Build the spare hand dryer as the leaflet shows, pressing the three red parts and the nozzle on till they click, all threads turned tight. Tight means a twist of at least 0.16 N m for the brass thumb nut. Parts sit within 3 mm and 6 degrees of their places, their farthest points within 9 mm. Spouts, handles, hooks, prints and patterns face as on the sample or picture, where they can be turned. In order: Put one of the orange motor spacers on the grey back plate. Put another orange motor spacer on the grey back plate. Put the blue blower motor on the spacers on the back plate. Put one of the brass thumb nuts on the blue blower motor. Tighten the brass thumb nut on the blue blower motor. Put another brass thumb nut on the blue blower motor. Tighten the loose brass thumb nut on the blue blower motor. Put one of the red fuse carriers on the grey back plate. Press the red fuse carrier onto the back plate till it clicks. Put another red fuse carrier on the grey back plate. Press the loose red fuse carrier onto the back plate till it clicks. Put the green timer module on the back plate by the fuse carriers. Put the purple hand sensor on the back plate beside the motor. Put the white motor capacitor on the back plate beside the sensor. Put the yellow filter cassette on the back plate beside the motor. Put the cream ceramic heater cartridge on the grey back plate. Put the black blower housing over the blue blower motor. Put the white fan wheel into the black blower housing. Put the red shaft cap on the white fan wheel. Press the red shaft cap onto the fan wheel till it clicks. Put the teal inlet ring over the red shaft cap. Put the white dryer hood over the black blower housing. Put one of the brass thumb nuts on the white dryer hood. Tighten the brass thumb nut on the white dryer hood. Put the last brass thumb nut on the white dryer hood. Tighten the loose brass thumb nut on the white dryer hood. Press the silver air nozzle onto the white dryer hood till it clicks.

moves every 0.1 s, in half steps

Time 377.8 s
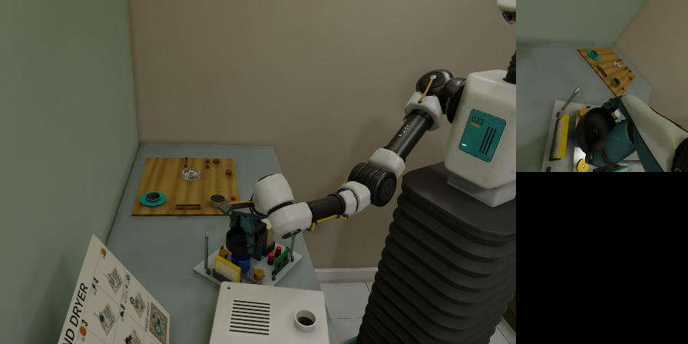C529 R501665452501600500459501591079t515502625i524596626m506596625r490543556l478541551e582627467

R502508500
R502508500
R504508500
R504508500
R504508498
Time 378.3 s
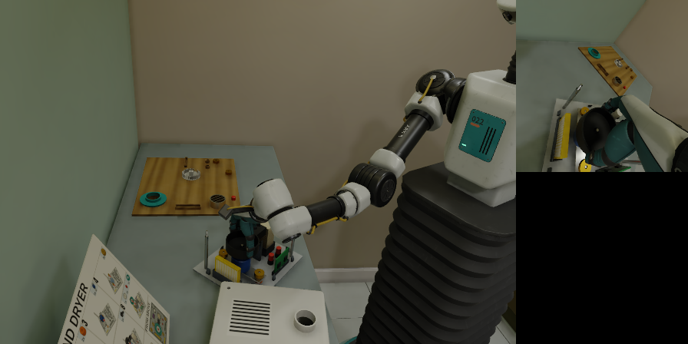C529 R501668452501600500459501591079t515502625i524596626m506596625r490543556l478541551e582627467

R502508498
R502508500
R502506500
R504508500
R504508500
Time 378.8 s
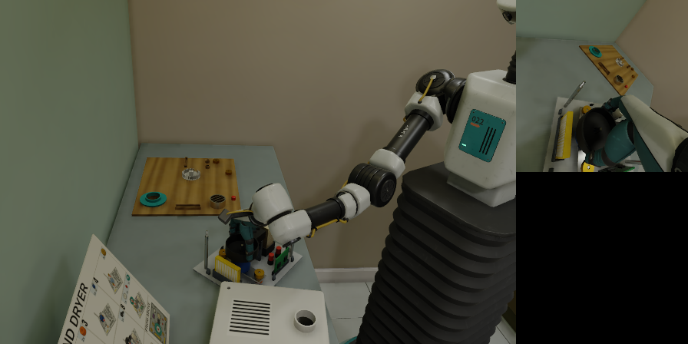C529 R501670452501600500459501591079t515502625i524596626m506596625r490543556l478541551e582627467

R504510500
R502508500
R502508500
R502504500
hold
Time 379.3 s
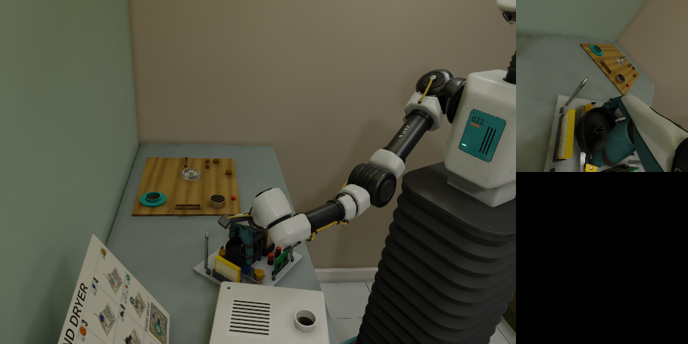C529 R501673452501600500459501591079t515502625i524596626m506596625r490543556l478541551e582627468

hold
R504500500t500519500i499491501m500490500
R504502500t499500500i500499500m500499500
R504500500t500498500i500502500m500502500
R504496500t500496500i500504500m500504500
R504474500t500493500i500504500m500507500r500499502l500499501
R502452504t500493499i500506499r500497503l500498505
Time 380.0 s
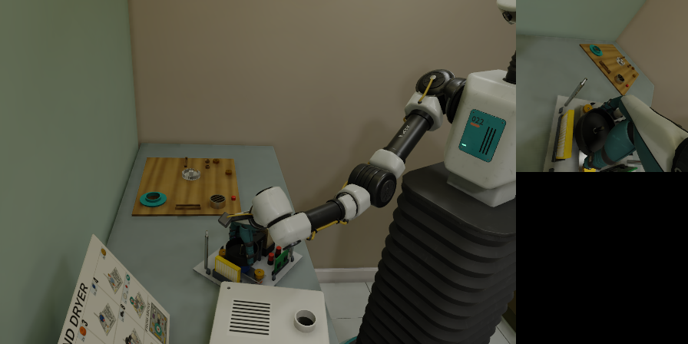C529 R501671452501600500459501591092t515494625i524601626m506602625r490542557l478541551e582628468

R500436528i500502499m500503500r500498506
R501442558500502500500t500499500r500499504
R500464592i500499500r500500503l501500502
R497490611500504502500r500500502l501500502
R498508621r500500502
